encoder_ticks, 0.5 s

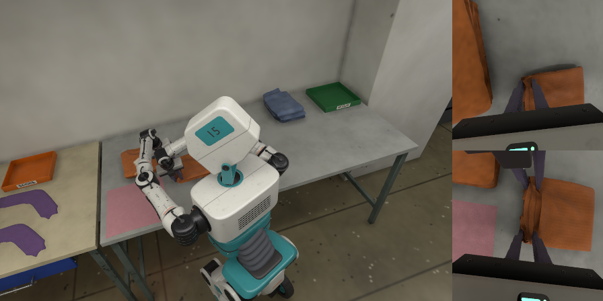R joints 113 -13 -116 70 -72 83 98, 484 46 820, 20 -26 -95, -40 -90 16, 25. L joints 89 2 -80 35 100 -86 -167, 614 -3 821, -4 -36 -93, -33 -87 35, 22. Torso joints 213. Base. Camera -528 435 1936, 60 -43 -67, -64 -77 -8
3338,1904,732,2843,1231,2992,3161,25,3064,2073,1140,2447,3189,1074,144,22,213,0,0,2048

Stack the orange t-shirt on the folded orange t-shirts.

3340,1915,727,2863,1231,2994,3166,6,3055,2073,1147,2453,3192,1081,148,6,212,0,0,2048
